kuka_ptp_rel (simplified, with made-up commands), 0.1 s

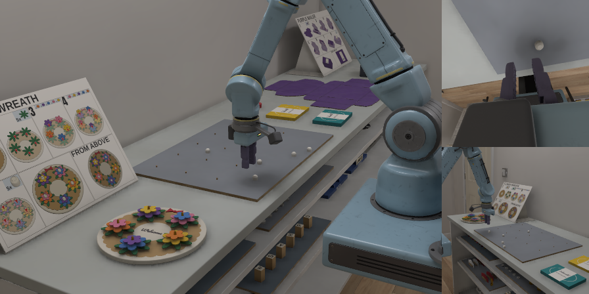R joints 4 29 10 128 -19 28 11, 449 32 69, 0 0 -100, -3 -100 0, 23. Torso joints 492. Base. Camera -142 1138 563, 48 -81 -34, -86 -51 -3

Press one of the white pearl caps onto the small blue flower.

PTP_REL {A1 1.08, A2 0.67, A3 -0.06, A4 0.17, A5 -0.04, A6 -0.74, A7 -0.94}
